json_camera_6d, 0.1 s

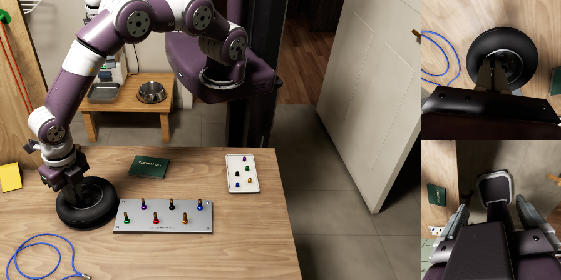R -305 -250 1067, -2 76 65, -36 -61 70, 94. L -335 139 883, -2 76 65, 59 -52 62, 8. Base. Camera 747, 2 -76 -65
{"right": {"position": [-0.305, -0.250, 1.067], "rotation": [-0.932, 0.223, -0.285, -0.362, -0.613, 0.702], "gripper": 0.094}, "left": {"position": [-0.335, 0.139, 0.883], "rotation": [-0.809, -0.394, 0.436, 0.588, -0.521, 0.619], "gripper": 0.008}, "base": [0.000, 0.000, 0.000]}

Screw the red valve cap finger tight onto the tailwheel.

{"right": {"position": [-0.305, -0.250, 1.067], "rotation": [-0.932, 0.224, -0.285, -0.362, -0.613, 0.702], "gripper": 0.094}, "left": {"position": [-0.335, 0.138, 0.884], "rotation": [-0.581, -0.539, 0.610, 0.814, -0.370, 0.448], "gripper": 0.000}, "base": [0.000, 0.000, 0.000]}
